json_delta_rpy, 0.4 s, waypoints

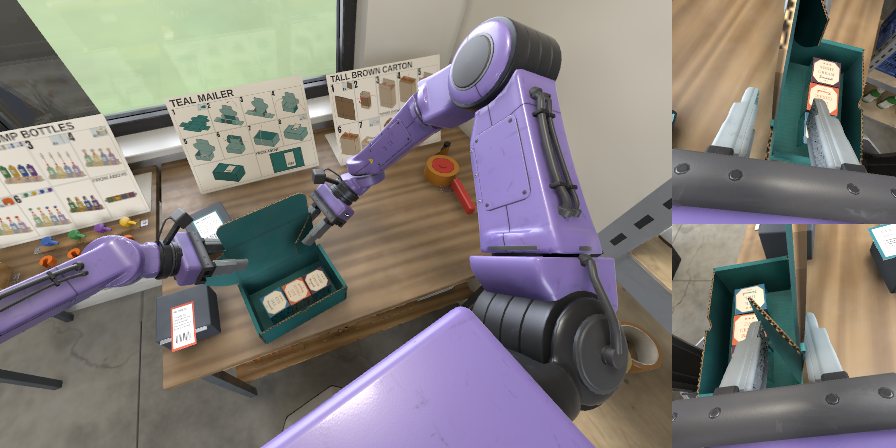R 475 -176 170, -2 82 -58, 100 2 0, 34. L 487 -18 198, 2 -77 -64, -100 -2 0, 47. Base. Head -32 54. Camera 112 -39 741, 49 -31 -81, -53 -85 0

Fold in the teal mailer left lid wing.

{"right": {"position": {"x": 0.3, "y": 0.4, "z": -0.6}, "rotation": {"roll": -0.2, "pitch": -0.3, "yaw": 0.1}}, "left": {"position": {"x": 3.7, "y": 48.7, "z": 33.3}, "rotation": {"roll": 0.1, "pitch": 0.0, "yaw": 0.0}, "grip": 1.00}, "head": {"pan": 0.3, "tilt": 0.1}}
